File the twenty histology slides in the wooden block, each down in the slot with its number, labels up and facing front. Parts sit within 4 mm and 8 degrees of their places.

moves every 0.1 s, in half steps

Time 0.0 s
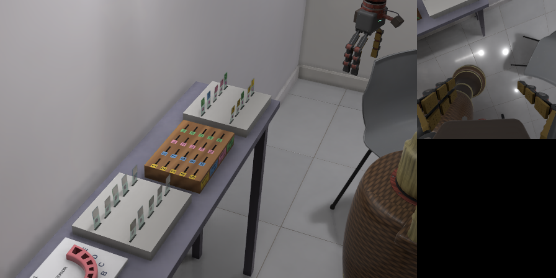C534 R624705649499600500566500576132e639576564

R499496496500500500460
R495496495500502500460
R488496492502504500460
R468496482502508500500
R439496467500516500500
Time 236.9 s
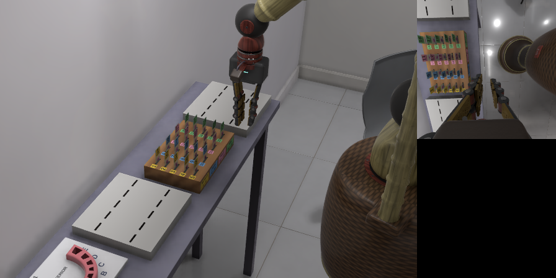C534 R534714587500600500592500461022e608578558

R502478502500500502540
R504474499500500502540
R504474499500500500540
R502478500500500500540
R500486502500500500540
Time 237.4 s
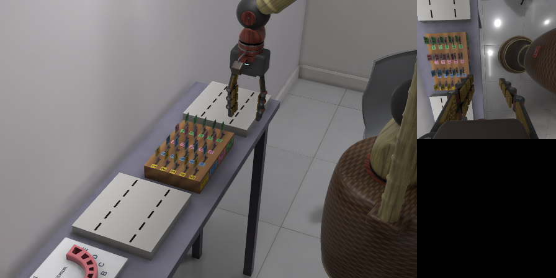C534 R534708587500600500592501461065e612576557

R502492502500500500540
R504496499500500500540
R504496499500500500540
R504496499500500500540
R504496499500500500536
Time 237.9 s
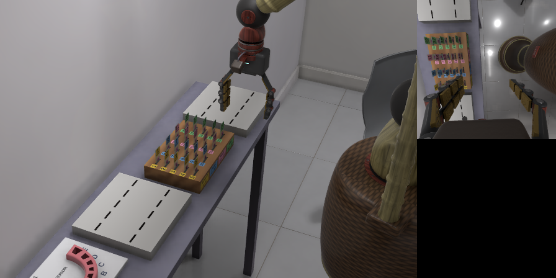C534 R534708587500600500592500461109e612576556

hold
hold
R502498502
hold
hold
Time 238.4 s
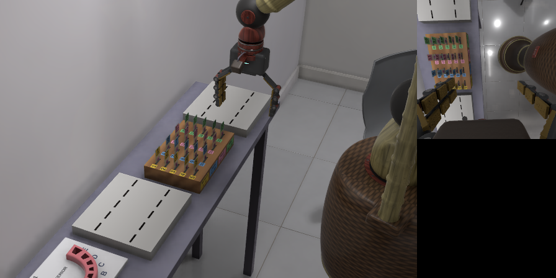C534 R534708587500600500592500461132e612576557

hold
hold
hold
hold
hold
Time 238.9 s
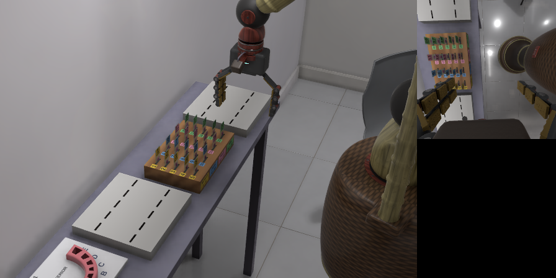C534 R534708587500600500592500461132e612576557

hold
hold
hold
hold
hold
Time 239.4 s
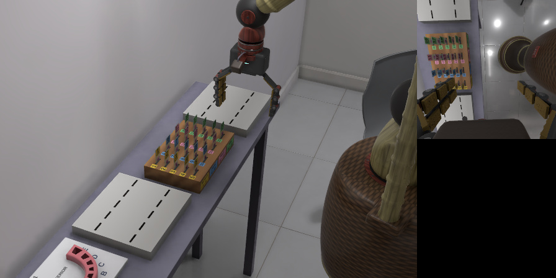C534 R534708587500600500592500461132e612576557

done
